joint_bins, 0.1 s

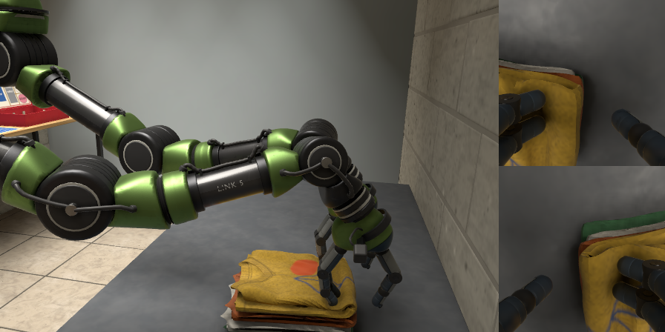R joints -14 56 48 -11 -65 -160, 810 -58 891, 1 3 -100, -100 7 -1, 50, tips 0 -33 146, 12 37 146, -12 32 146. L joints -13 55 49 -11 -65 -161, 810 65 891, 1 -3 -100, 100 7 1, 53, tips 0 33 146, 12 -37 146, -12 -37 146. Torso joints 509. Base. Camera 705 -676 1268, -11 96 -26, 99 12 1

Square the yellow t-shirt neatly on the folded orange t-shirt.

128 129 128 128 127 128 110 128 128 128 128 128 128 128 128 128 128 128 130 128 127 128 112 128 128 128 128 128 128 128 129 128 128 128 128 128
